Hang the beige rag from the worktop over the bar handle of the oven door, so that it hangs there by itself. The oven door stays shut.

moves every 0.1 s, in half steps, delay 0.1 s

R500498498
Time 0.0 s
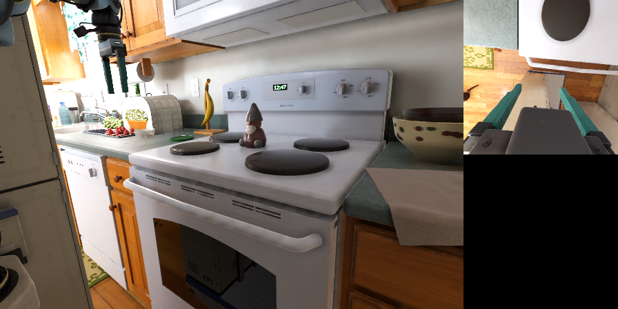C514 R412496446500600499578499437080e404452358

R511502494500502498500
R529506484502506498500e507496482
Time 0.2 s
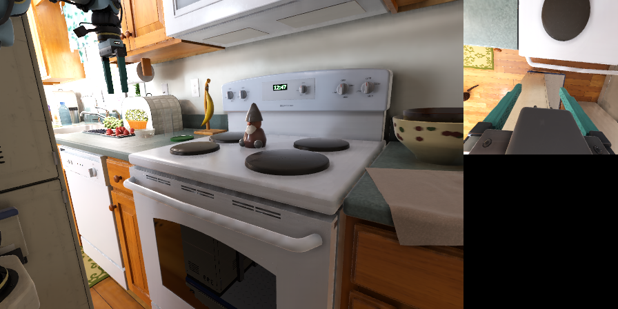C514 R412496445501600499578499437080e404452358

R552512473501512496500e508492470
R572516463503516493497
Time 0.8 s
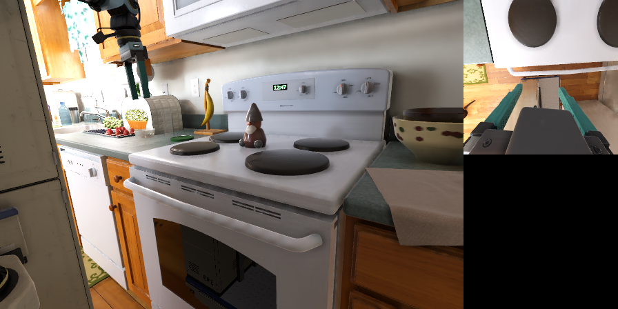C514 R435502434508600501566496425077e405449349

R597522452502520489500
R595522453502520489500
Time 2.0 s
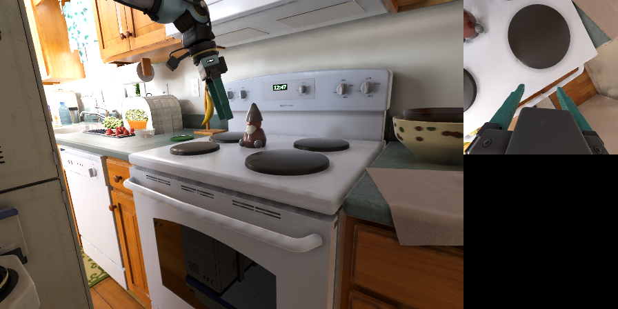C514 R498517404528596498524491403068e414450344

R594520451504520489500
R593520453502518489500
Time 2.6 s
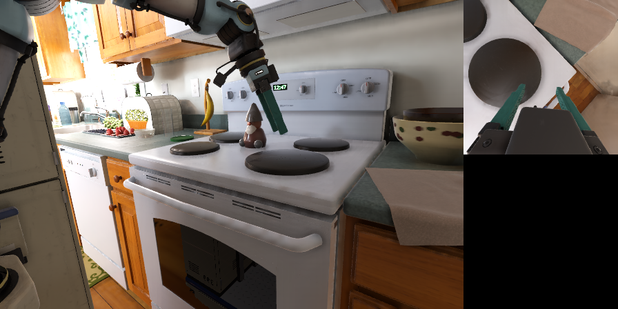C514 R530525389537593494501493400064e428455346

R594520451504520491500
R592520451502520491500
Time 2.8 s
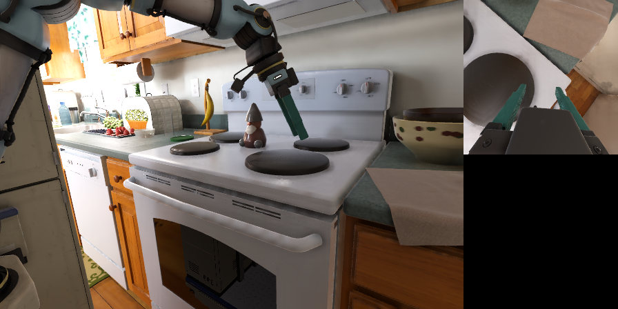C514 R540527384540591492493495400063e434458347

R592522451502520489500
R592522451502518489500
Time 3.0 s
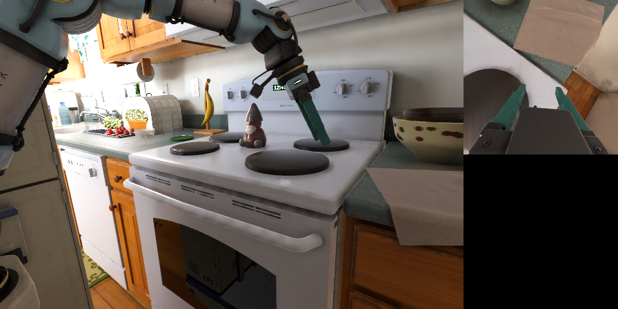C514 R551530379542590490485496401063e440461349

R589520454502518489500
R581518457502518491497
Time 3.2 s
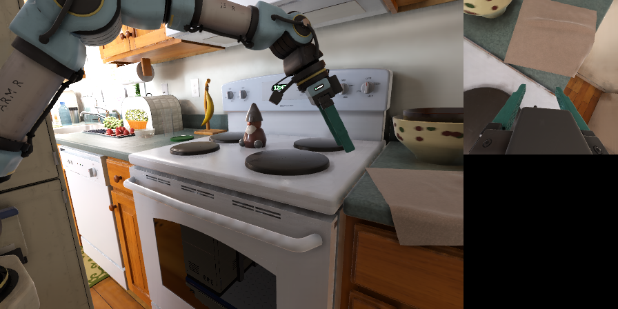C514 R561533373544589487478497402063e447466349

R566514464502514491500
R548510472501510494500
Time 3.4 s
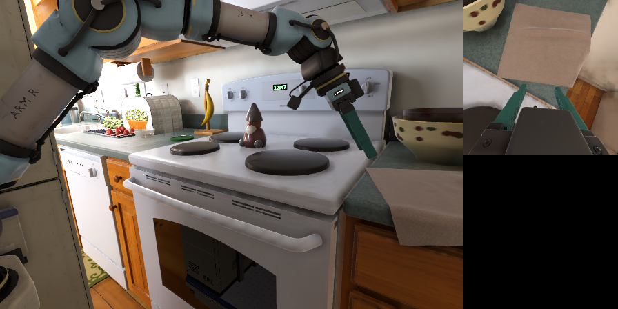C514 R570535369546588485472499404060e454471350

R527504484501506496500
hold
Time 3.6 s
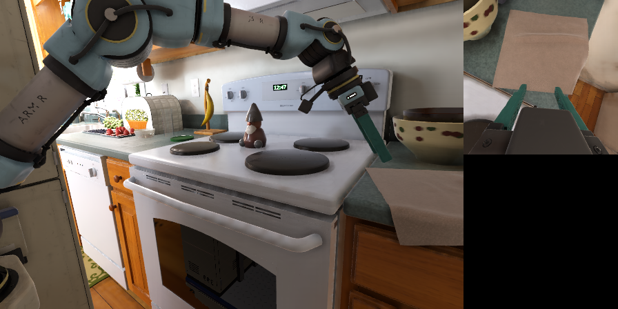C514 R574536367547587484468500405060e458475350

R500496498
hold
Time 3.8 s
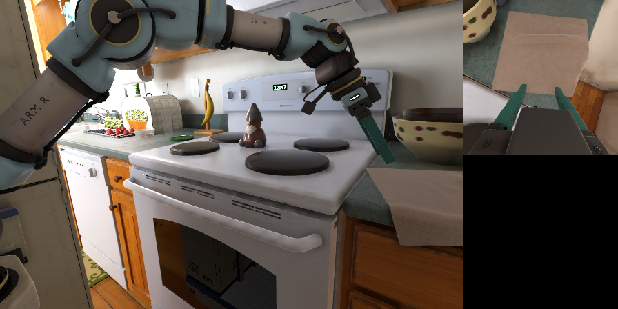C514 R575536367547587484468500405060e459476350

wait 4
R498496500
hold
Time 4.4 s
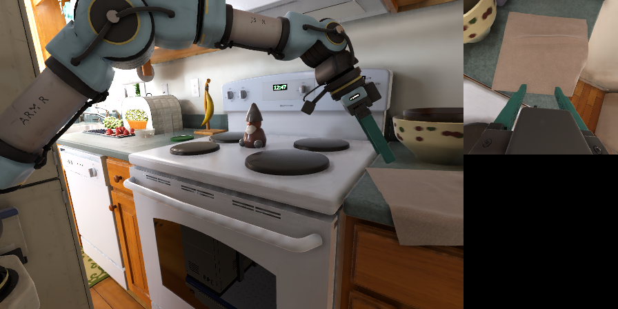C514 R575536366547587484468500405060e458475350

hold
R500502498
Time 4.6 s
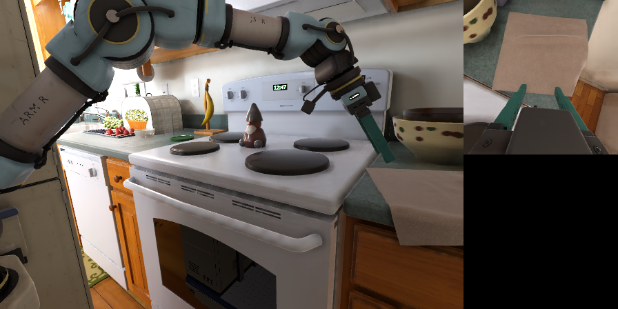C514 R575536367547587484468500405060e458475350

R505514495
R510528490
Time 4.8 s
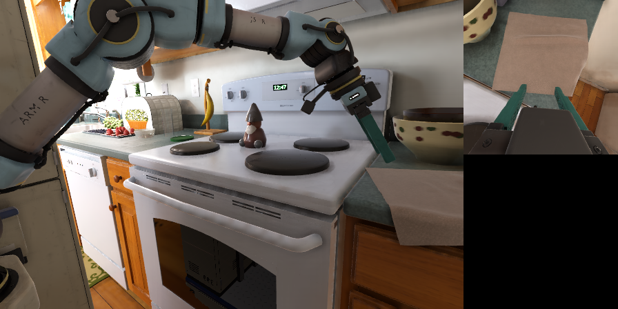C514 R575536366547587484468500405060e458475350

R516544487500498500500
R517552484
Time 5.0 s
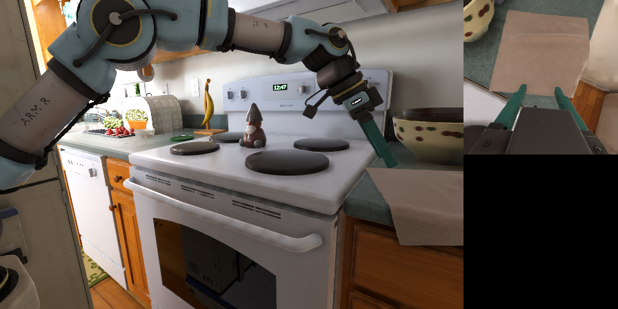C514 R576539366547587484468500405060e460476350

R514548487
R507536493
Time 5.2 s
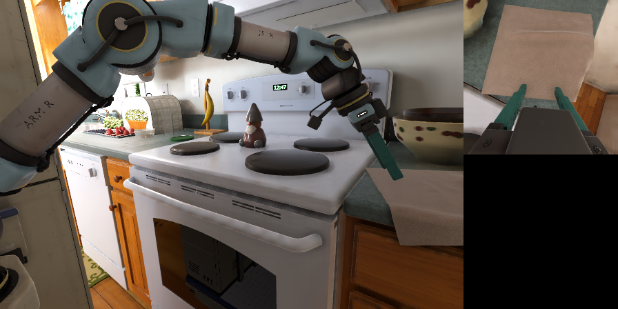C514 R578545364547587485469500405060e462478350

R502528498
R500520500
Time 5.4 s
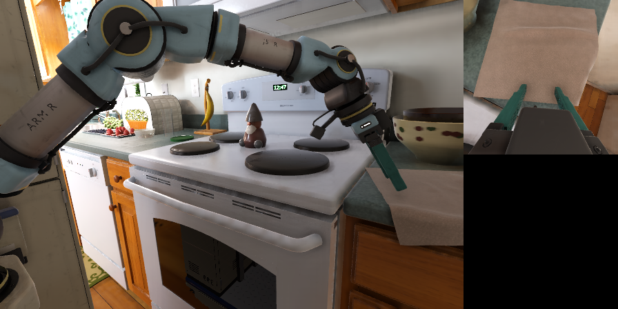C514 R579549363547587485469500405060e463480350

R498510500
R498506500500500500490
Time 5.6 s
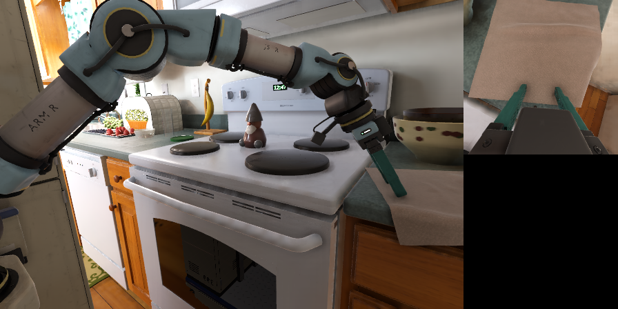C514 R579551363548587485469500405060e463480350

R498506500500500500490
R498506500500500502490
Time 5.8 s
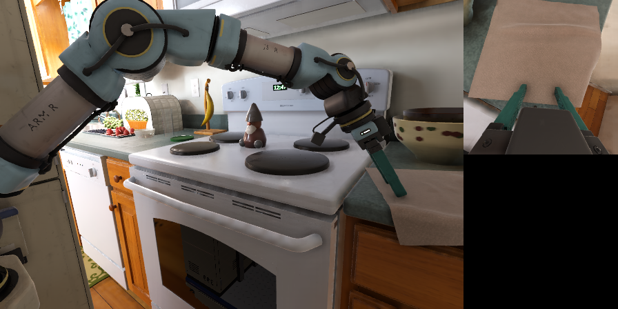C514 R579551363548586484469500405058e463480350

R498506500502500502490
R500506500502500500490
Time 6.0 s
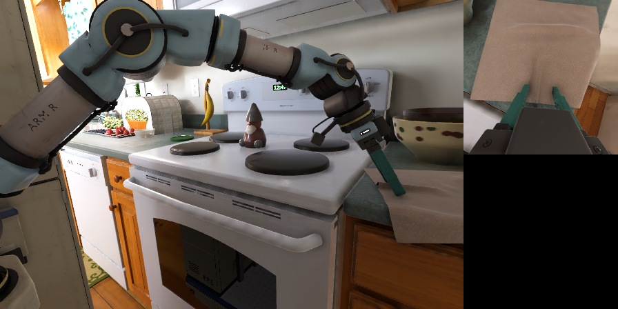C514 R579551363548586484469499405048e463480350

R500506500502500500490
R498506502500500502490
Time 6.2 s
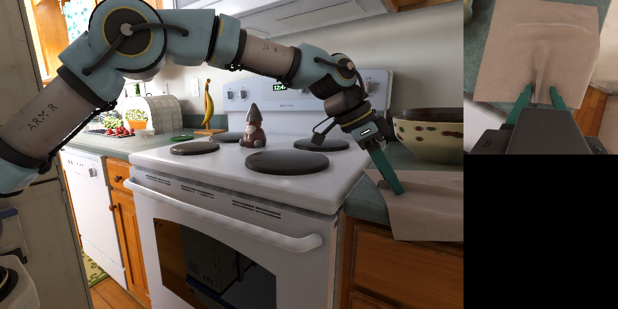C514 R579551363548586484469500405039e463480350

R498506502500500502490
R498506502502500500490
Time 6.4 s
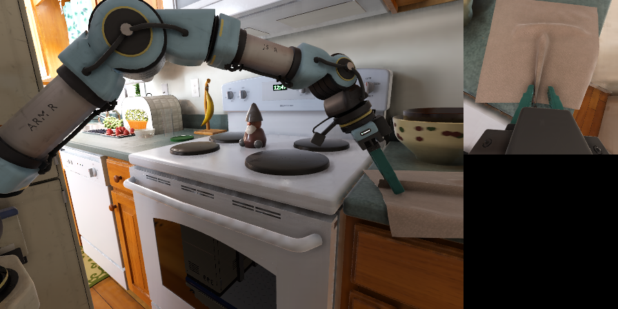C514 R579551363548586484469499405029e463480350

R498506500502500500490
R498506500500500502490
